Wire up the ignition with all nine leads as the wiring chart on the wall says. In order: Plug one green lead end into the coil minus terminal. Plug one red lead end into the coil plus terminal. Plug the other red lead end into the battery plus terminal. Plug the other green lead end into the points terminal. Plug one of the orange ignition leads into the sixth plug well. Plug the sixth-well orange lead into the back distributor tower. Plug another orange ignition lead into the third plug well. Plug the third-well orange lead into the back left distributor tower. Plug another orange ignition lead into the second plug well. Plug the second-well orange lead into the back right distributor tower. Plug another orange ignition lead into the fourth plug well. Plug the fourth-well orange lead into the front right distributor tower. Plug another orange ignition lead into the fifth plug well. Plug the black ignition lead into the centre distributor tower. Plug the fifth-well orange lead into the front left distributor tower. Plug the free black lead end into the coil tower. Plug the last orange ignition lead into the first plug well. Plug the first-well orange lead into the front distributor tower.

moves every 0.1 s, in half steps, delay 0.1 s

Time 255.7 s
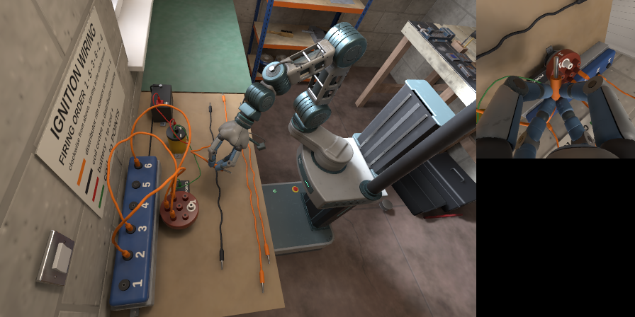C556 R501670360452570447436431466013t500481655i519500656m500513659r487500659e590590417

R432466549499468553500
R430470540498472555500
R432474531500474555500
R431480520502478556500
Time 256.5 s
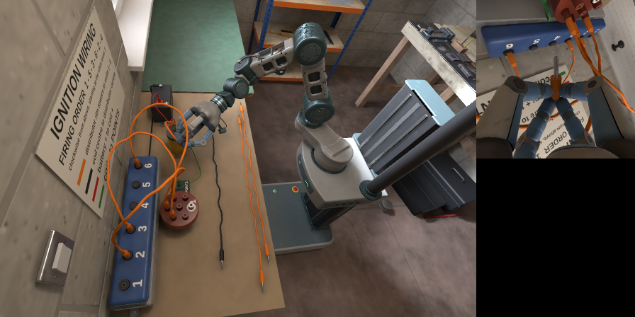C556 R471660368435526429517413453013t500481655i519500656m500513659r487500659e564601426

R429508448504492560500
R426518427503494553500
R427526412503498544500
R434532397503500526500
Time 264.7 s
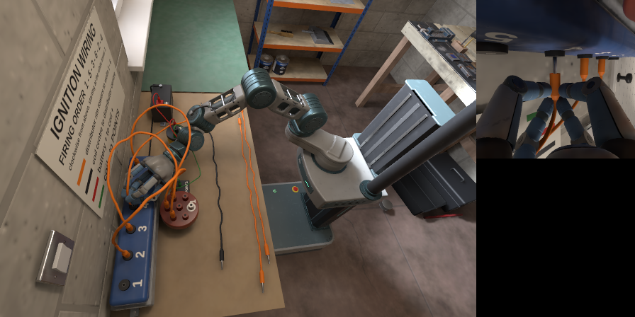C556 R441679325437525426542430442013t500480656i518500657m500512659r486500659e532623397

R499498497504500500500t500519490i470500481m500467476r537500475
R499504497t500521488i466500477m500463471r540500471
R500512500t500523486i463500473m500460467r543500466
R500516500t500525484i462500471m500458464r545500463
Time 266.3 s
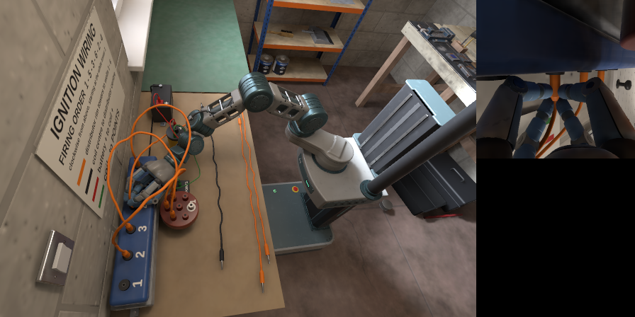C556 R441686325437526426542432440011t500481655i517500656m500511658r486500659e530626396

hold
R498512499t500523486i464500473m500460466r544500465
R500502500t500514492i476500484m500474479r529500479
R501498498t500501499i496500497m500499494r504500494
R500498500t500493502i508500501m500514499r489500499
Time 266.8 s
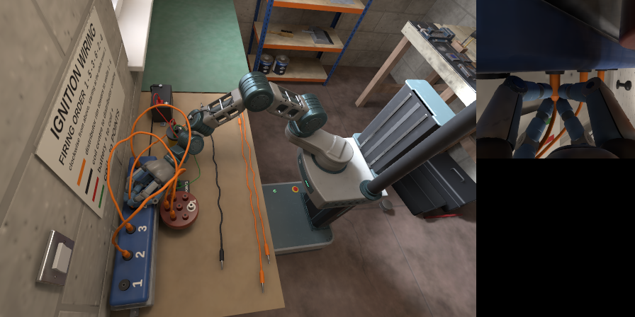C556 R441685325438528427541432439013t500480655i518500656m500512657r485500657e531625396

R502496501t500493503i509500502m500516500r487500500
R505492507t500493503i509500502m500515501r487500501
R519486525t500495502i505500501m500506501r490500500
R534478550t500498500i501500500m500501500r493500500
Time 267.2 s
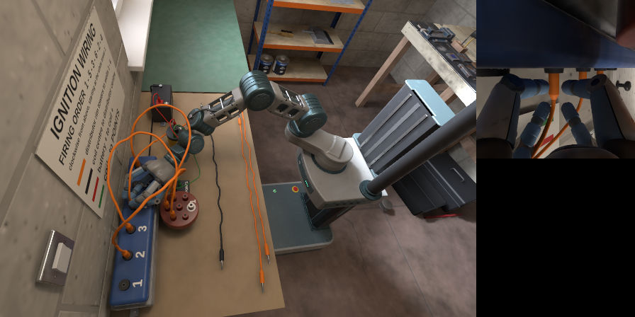C556 R443685326438528427541432439037t500472658i527500658m500528657r473500657e532623398

R549470574t500501499m500498500r495500500
R561466589t500502499
R573464593504500497500r498500501
R584462589508500493500r499500501
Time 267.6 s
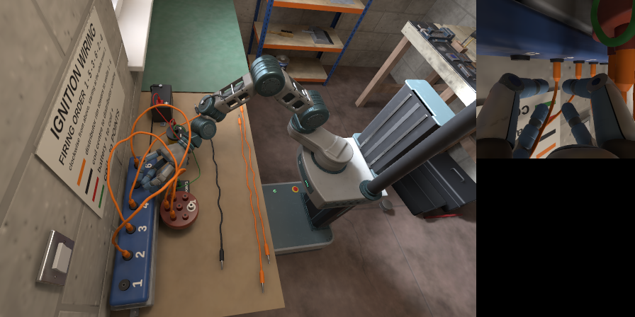C556 R454679343438529428540432438034t500473657i527500658m500526657r470500657e542614410

R595460575515498487500r500500501
R603462563522498482500r501500500
R606466557527498475500r503500500
R604470561529500472500r503500500
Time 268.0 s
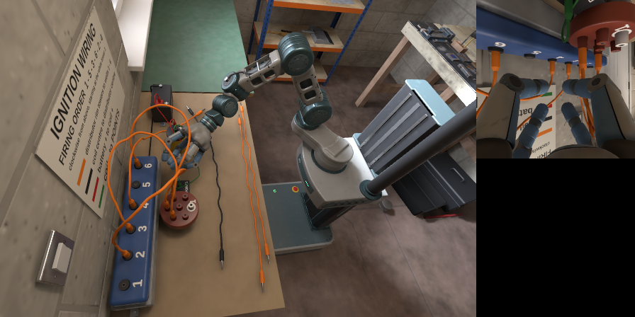C556 R475671357442546433533437429034t500473657i527500657m500526657r471500658e564598418

R593474574529500472500r503500500
R582480588531500473500
R564490602531500473500
R546496613529500472500
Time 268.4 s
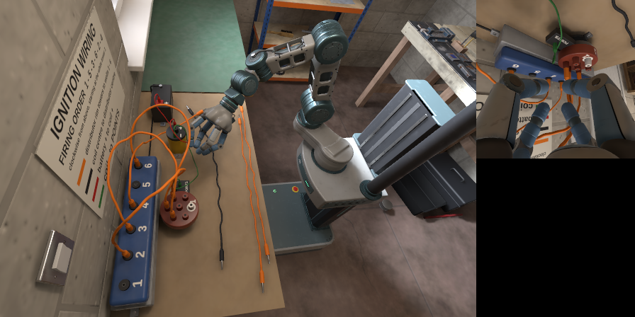C556 R492668374452568445522448417034t500473657i527500657m500526657r474500658e584591423

R531502619528500474500
R523506622527500475500
R519514622526500477500e494508526
R514520622525500476500
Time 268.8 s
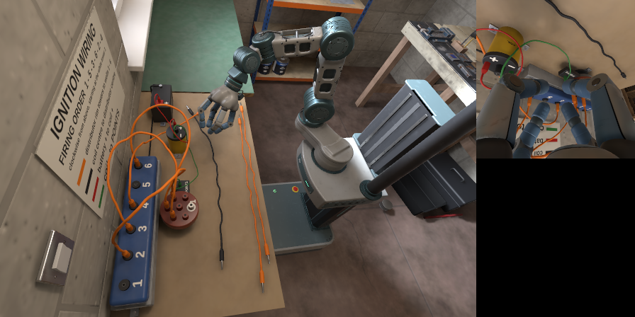C556 R498669399465584459514461409034t500473657i527500657m500526657r474500658e586591427

R508530622526500477500
R501536618526500477500
R495546613526500477500
R488554612526502479500
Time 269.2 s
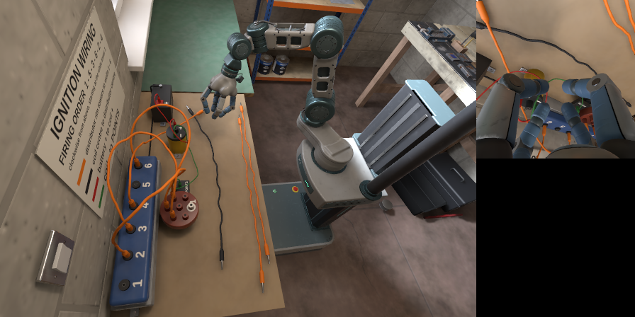C556 R499677424479594475509476403034t500473657i527500657m500526657r474500658e579594432

R485558610526502479500
R484560608525502481500
R485562606525502481500
R484566603522502482500
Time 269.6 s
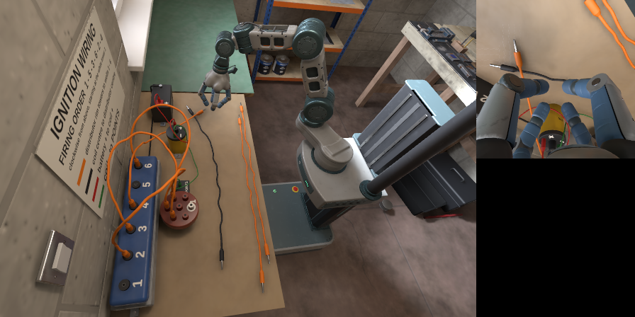C556 R496689447493599491506491401034t500473657i527500657m500526657r474500658e567600436

R486576589519500485500
R489584574513500491500
R493576552
R495562533
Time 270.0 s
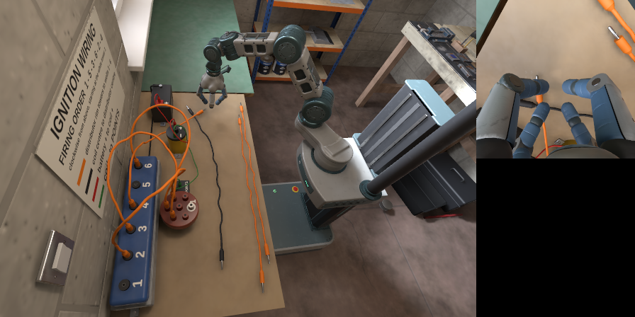C556 R494705462500600499505499400034t500473657i527500657m500526657r474500658e556610441

R498536517
hold
R500500500
hold
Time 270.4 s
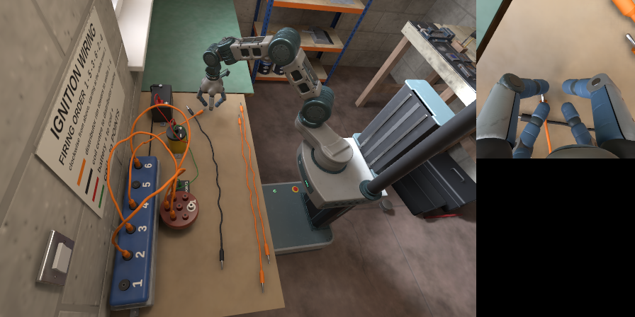C556 R494709465500600499505500400034t500473657i527500657m500526657r474500658e555612442

hold
R476508491503498499500
R453514482503494499500
R440522478501492498500
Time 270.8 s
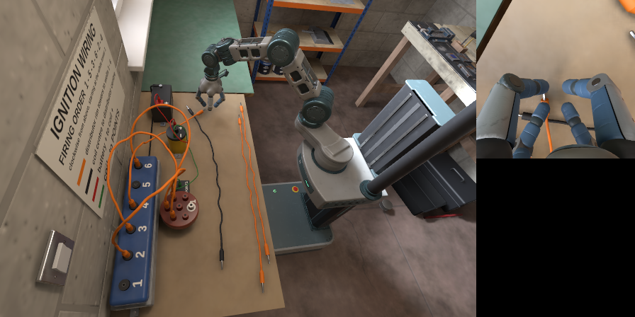C556 R490710463500600501507501400034t500473657i527500657m500526657r474500658e551614440

R449524482500494500500
R468528489e474534499
R487530496
R499528502
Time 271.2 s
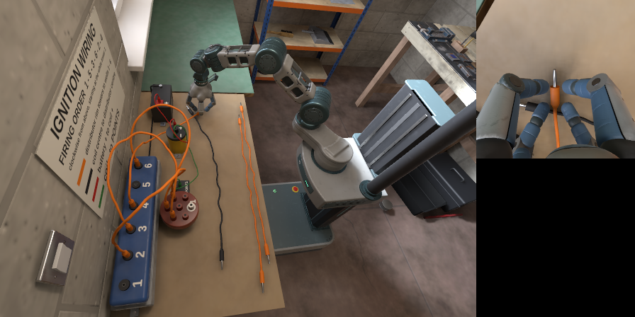C556 R482716460501600501510500400034t500473657i527500657m500526657r474500658e544621440

R502522501
hold
R500504500
hold
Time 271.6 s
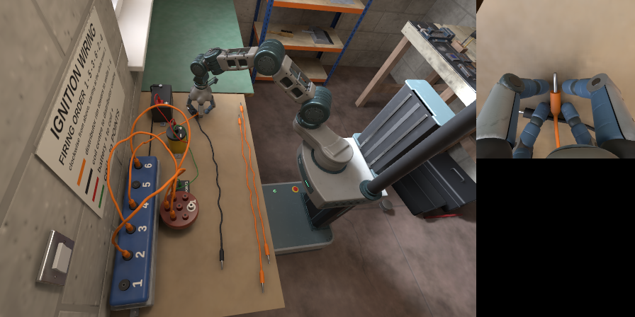C556 R482719460500600501510501400034t500473657i527500657m500526657r474500657e544622440

hold
R493502492
R486500482r499500500
R481500475i499500500
R483500476
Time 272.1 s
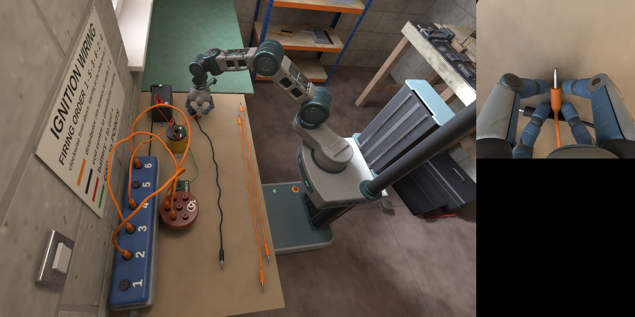C556 R480719458500600500510500400034t500473657i527500657m500526657r474500657e542623438

R489502486
R495504496
hold
hold
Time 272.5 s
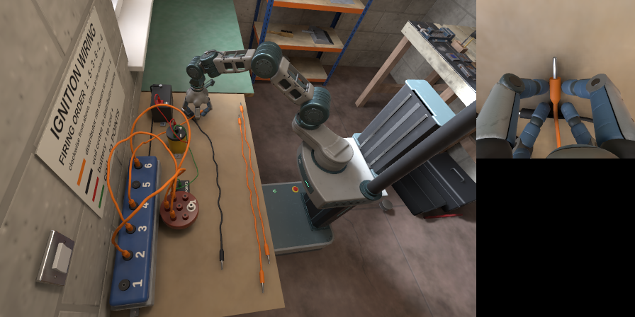C556 R479719456500600500510500400034t500473657i526500657m500526657r474500657e541624437

Rt500505500i495500500m500496500r504500500
hold
R500504500t500505500i495500500m500496500r504500500
Rt500499500i499500500m500496500r504500500
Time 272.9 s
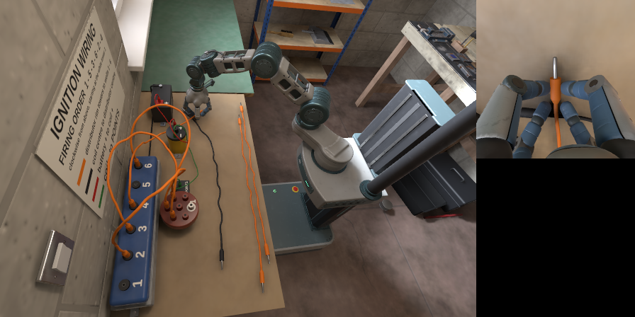C556 R479719456500600501510501400026t500477658i523500658m500522657r478500657e541624437

R500504500500498500500t500499500m500496500r504500500
Ri501500500m500496500r504500500
Rm500496500r504500500
Rm500496500r504500500
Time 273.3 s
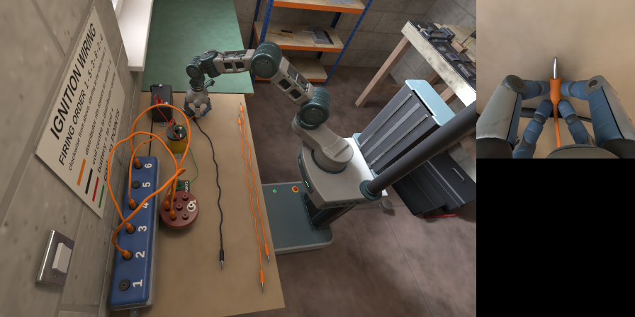C556 R479719456500600501510501401023t500476658i523500657m500518657r482500657e541624437

Rm500496500r504500500
Rm500495500r505500500
R500506500m500495500r506500500
Rm500494500
Rt500504499i494500498m500493497r507500497
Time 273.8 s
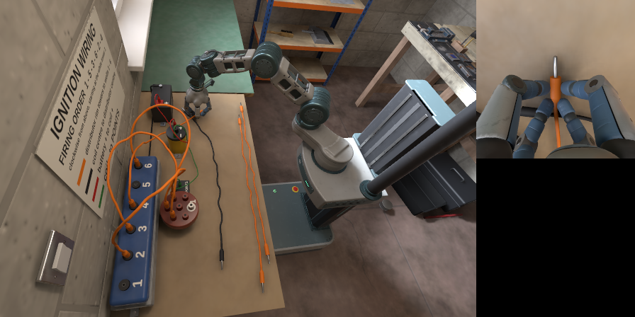C556 R478719456500600500510500401021t500476658i524500658m500516659r484500659e541623437

Rt500513494i481500491m500480488r520500488
R502508501t500520489i470500483m500469479r531500479
Rt500521489i469500481m500467477r533500477
hold
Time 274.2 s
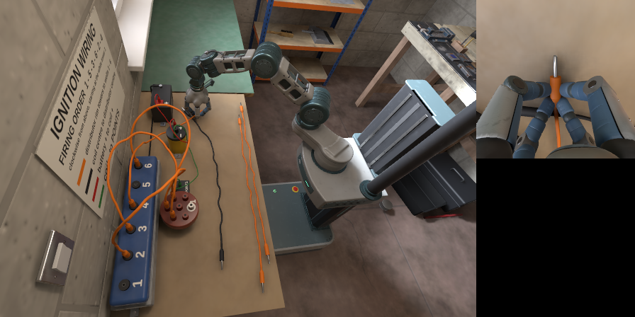C556 R478719456500600500511500401015t500480656i520500656m500514658r486500658e541623437

hold
R502490501
R502460501
R502422501503502504500t500517491i473500484m500471480r529500480
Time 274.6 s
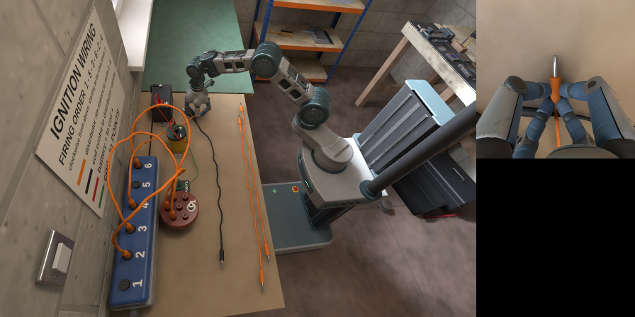C556 R479717456500600500510500401014t500480656i520500656m500514658r486500658e542622437

R504394502504506506500t500513494i479500489m500476486r524500486
R507378503505506509500
R508372506506508510500t500515492i476500486m500473483r527500483
R508370506506508510500t500517491i473500484m500470480r530500480
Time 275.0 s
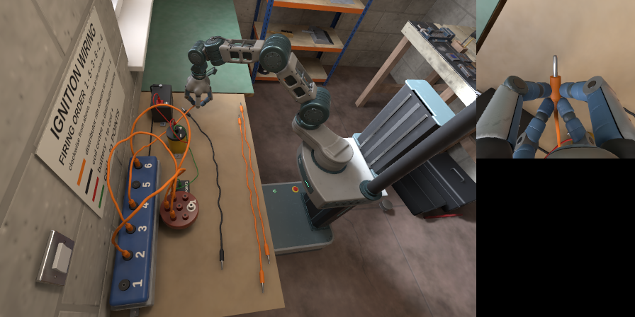C556 R479695457495600503507504400015t500480656i520500657m500514658r486500658e551610434

R506372505506508510500t500519489i470500481m500468477r532500477
R506372505506508512500
R507372503506508512500
R518374500508510515500t500519490
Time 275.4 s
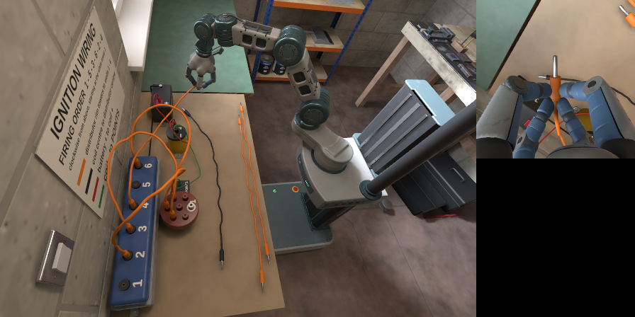C556 R481669458487599508500508400014t500480656i520500656m500514658r486500657e559602430

R530380492509516522500
R553400481511524532500e611450476
R576434470514530540500
R589470458513530546500
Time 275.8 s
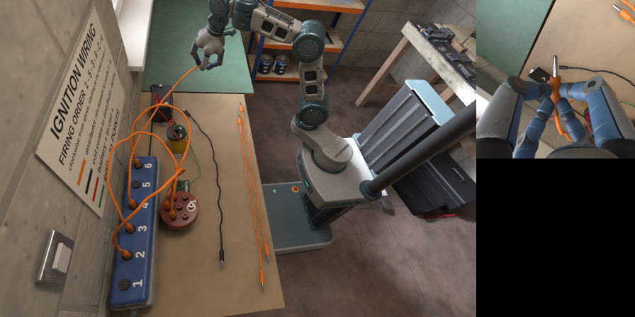C556 R488646456470594518485514402014t500480656i520500656m500514658r486500657e580592425

R587494444509528551500t500517491i473500484m500471480r529500480
R575512427500524551500t500516492i475500485m500472482r528500482
R558524406492516554500t500517491i473500484m500471480r529500480
R536534389486508551500t500519490i470500482m500468478r532500478
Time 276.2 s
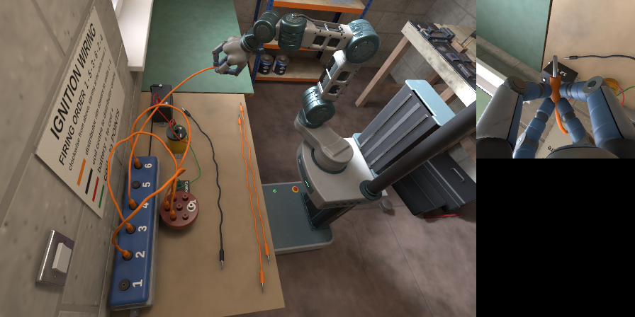C556 R504644443443577530462508408014t500480656i520500656m500514658r486500658e614591426

R517542382482502547500t500514493i477500487m500475484r525500484e525524563
R504542386481498540500t500513494i479500489m500476486r524500486e473504560
R499536400482496533500t500514493i477500487m500475484r525500484e447486532
R499530406484494528500t500516492i475500485m500473482r527500482e441474489
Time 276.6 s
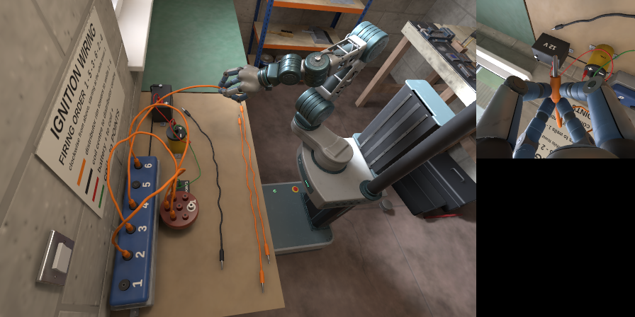C556 R506652420421557524462484409015t500480656i520500657m500514658r486500658e612593437

R498530399482492529500t500514494i478500488m500475485r525500485e443474448
R496534387480490533500e442484408
R494534375477488533500t500516492i475500485m500472482r528500482e450502378
R489532370476486531500t500518490i472500483m500469479r530500479e462524366
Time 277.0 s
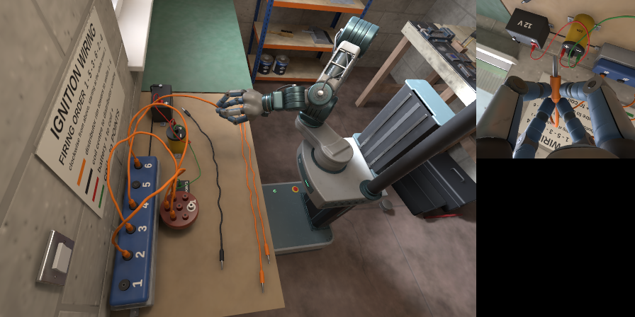C556 R505657399409540513472466410015t500480656i520500657m500514658r486500658e600590420

R487530374474486527500t500519489i470500481m500468477r532500477e466540373
R485526375474484525500e461548379
R481524373474480523500
R478520374474480523500r532500478
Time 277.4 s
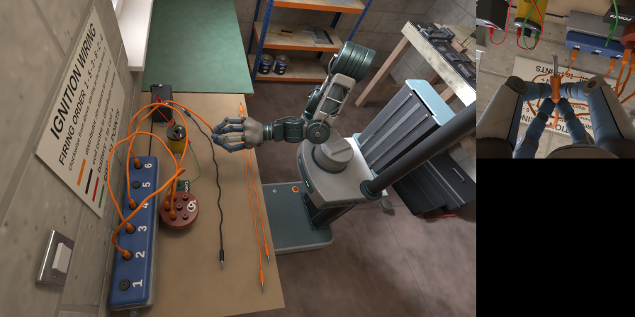C556 R502663372403523498489446416014t500481656i520500656m500514658r486500657e593599395

R477518378474480523500
R471522380476480522500
R455534396481484517500
R437548423486490511500e445588438
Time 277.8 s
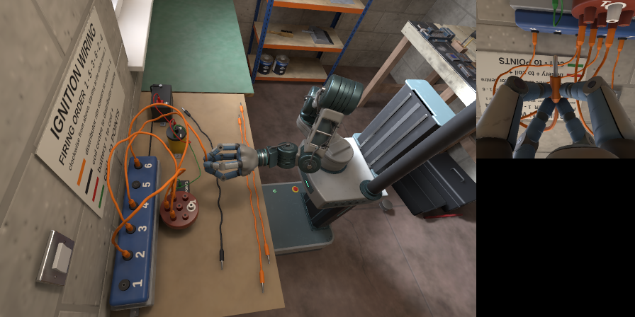C556 R497667346402506482510432427014t500481656i520500656m500514658r487500657e585614376

R432552452492494507500e446574461
R440544478
R461528493
R480512499
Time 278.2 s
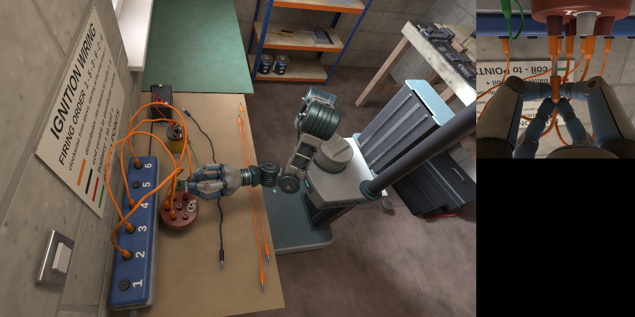C556 R484676336402500478515429431014t500481656i520500656m500514658r487500657e576626369

R495500502t500518490i471500482m500469478r531500478
R498498504t500513494i479500489m500476486r524500486
hold
Ri478500488
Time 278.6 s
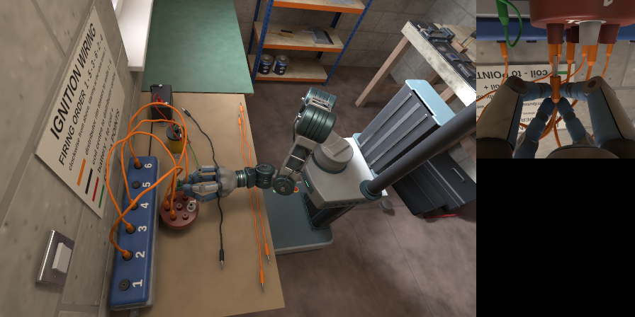C556 R483677336402500478515429431015t500480656i520500657m500514658r486500658e575626369

Rm500476485
hold
hold
R498500499501500494500
R495502497503500490500
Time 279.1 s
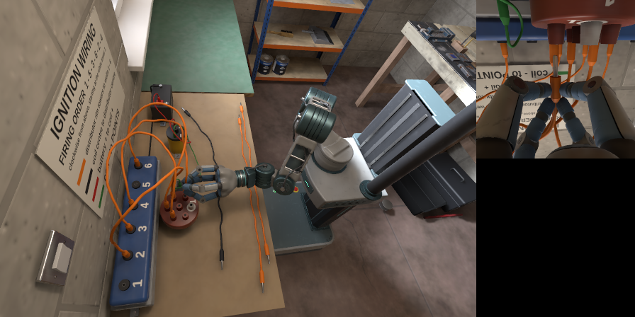C556 R483677337402501478515429431015t500480656i520500657m500514658r486500658e575625370

R493506497502500487500t500514493i477500487m500474484r525500484
R495510497502500487500t500513493i478500488m500476485r524500485
R498510499
R500508500502500496500
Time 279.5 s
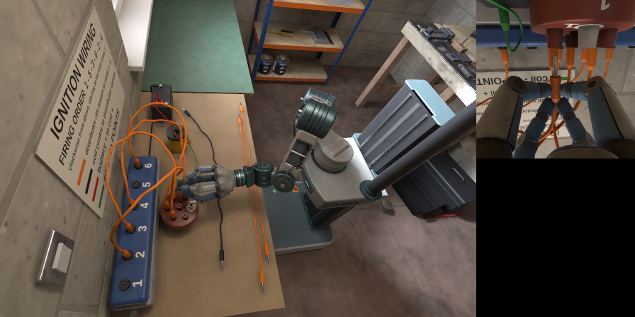C556 R482679336403509478509429430015t500480656i520500657m500514658r486500658e574621371

R498510499
R500512500
R500516500
R500518500
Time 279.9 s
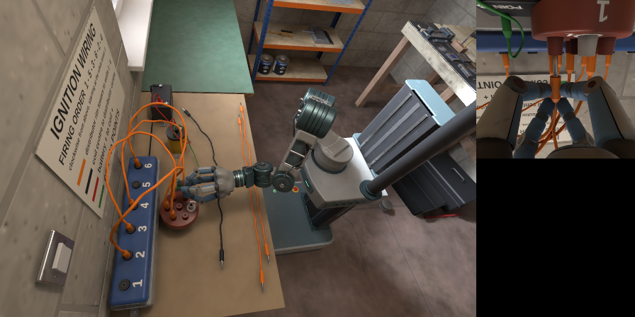C556 R482681336403510478508429430015t500480656i520500657m500514658r486500658e574623370

R500518500
R500518500
R502516501t500515493i475500486m500473483r527500483
Rt500517491i472500484m500470480r530500480
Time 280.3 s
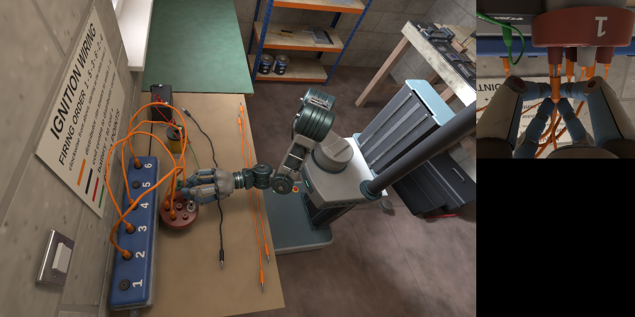C556 R482684336403509478509429430015t500480656i520500657m500514658r486500658e573625368

Rt500519489i470500481m500468477r532500477
hold
hold
R500500500t500517491i472500483m500470480r530500480
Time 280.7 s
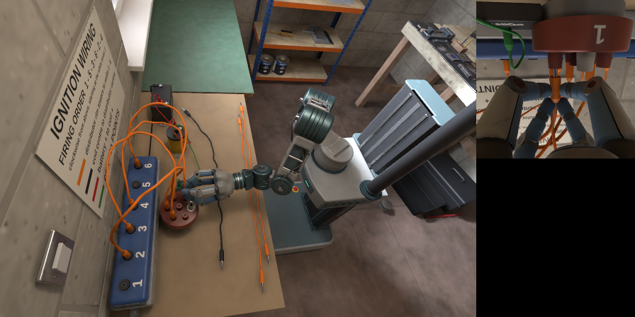C556 R482685336403509478509429430014t500481656i520500657m500514658r486500658e573626368

Rt500509496i483500491m500484489r516500489
Rt500499500i498500498m500503497r497500497
R499498502t500495502i505500501m500511500r489500500
R499496502501500494500t500495502i505500501m500511501r489500501
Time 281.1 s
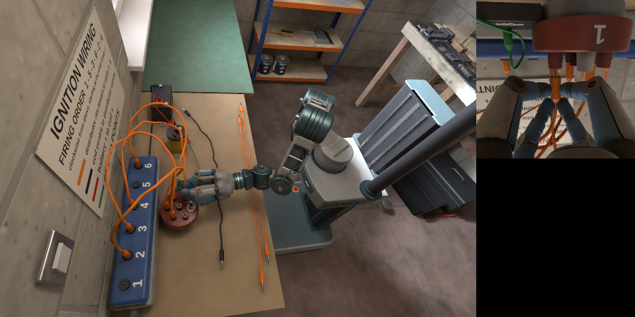C556 R482685336403510478508429430018t500479656i521500657m500516656r484500656e573625369

R499494502503500488500i504500501m500510501r490500501
R498494499505500485500t500498501m500503501r496500501
R498492499503500484500t500500499r499500500
R497492501502500486500i499500500m500499500r501500500
